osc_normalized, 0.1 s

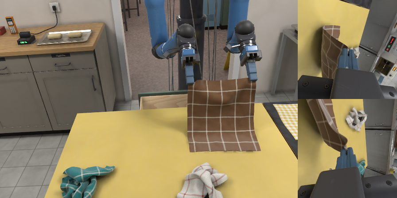R 554 -88 1017, 77 0 -64, 64 0 77, 3. L 553 160 1014, 76 0 -65, 65 0 76, 2. Base. Camera 1492 -210 1547, -84 -4 -54, -1 100 -7

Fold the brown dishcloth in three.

[-0.084, 0.000, -0.048, 0.000, 0.000, 0.000, 0.89, -0.083, 0.000, -0.048, 0.000, 0.000, 0.000, 1.00, 0.000, 0.000, 0.000]
